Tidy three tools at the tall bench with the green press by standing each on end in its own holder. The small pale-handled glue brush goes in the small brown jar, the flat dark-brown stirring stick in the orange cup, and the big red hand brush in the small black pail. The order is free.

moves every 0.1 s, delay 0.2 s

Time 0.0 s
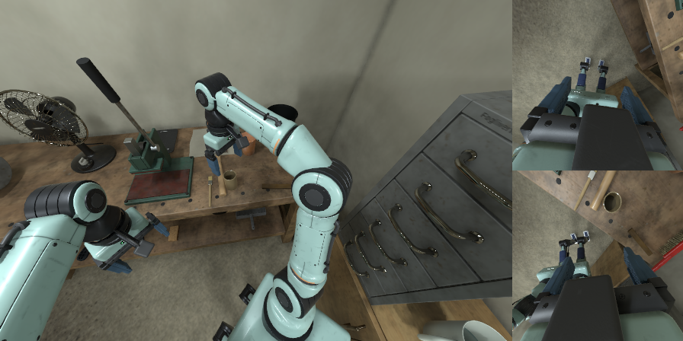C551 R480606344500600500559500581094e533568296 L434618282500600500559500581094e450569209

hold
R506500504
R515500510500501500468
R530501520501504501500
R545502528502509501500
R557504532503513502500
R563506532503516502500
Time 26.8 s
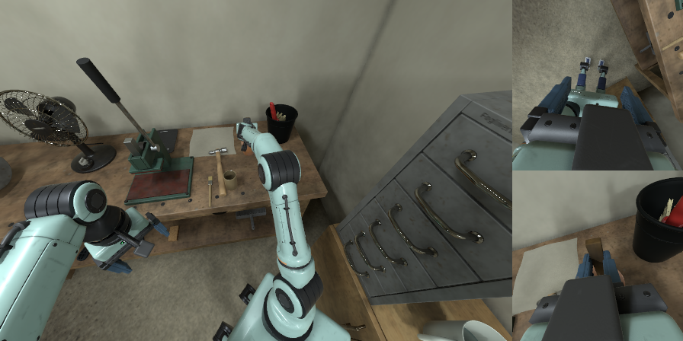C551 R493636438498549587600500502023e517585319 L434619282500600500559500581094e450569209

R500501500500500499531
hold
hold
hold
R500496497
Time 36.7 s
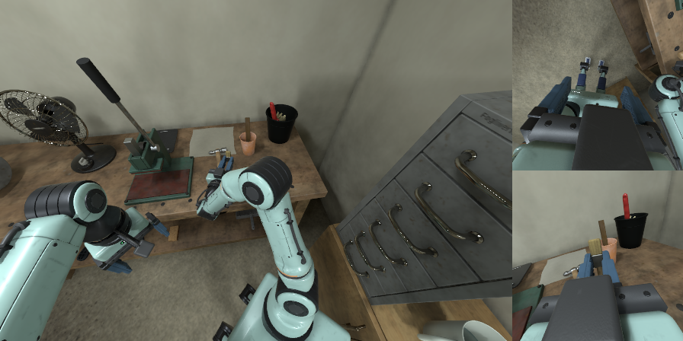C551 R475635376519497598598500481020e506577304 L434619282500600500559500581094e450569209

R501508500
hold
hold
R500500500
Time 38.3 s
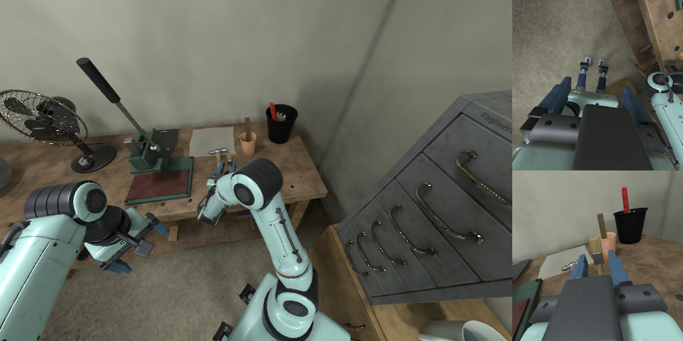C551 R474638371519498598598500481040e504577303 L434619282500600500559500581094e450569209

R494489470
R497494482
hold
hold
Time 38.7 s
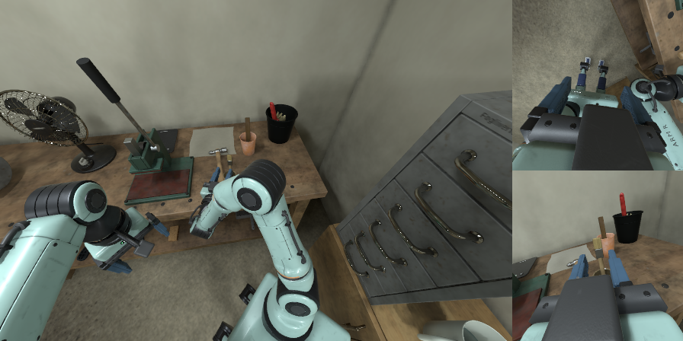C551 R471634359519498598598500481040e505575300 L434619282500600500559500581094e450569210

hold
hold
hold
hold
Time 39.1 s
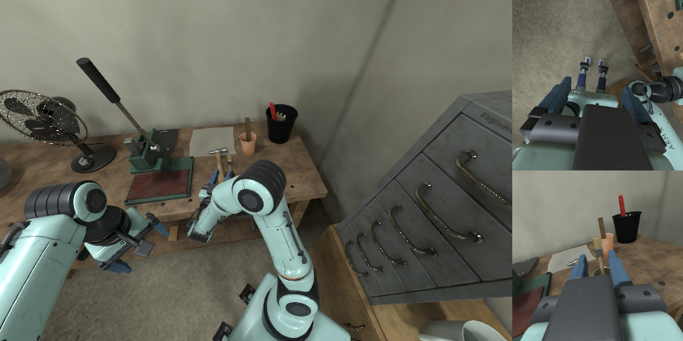C551 R471633358519498598598500481040e505575299 L434619282500600500559500581094e450569209

hold
hold
hold
hold
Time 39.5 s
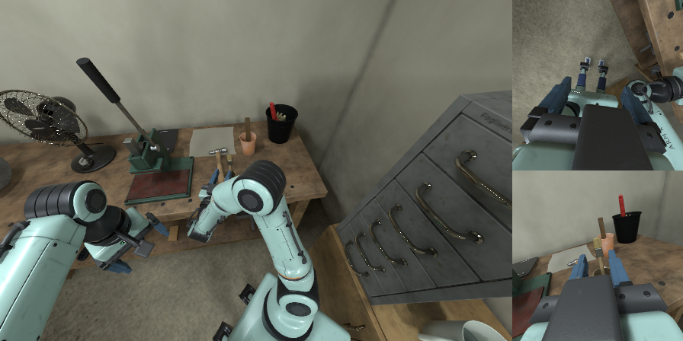C551 R471633358519497598598500481040e505575299 L434619282500600500559500581094e450569209

hold
hold
hold
hold
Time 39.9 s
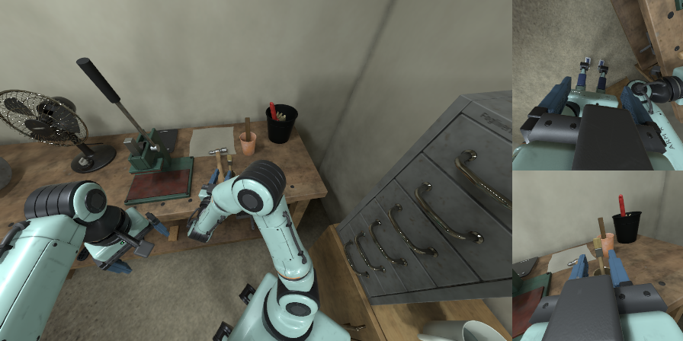C551 R471633358519497598598500481040e505575300 L434619282500600500559500581094e450569209

done
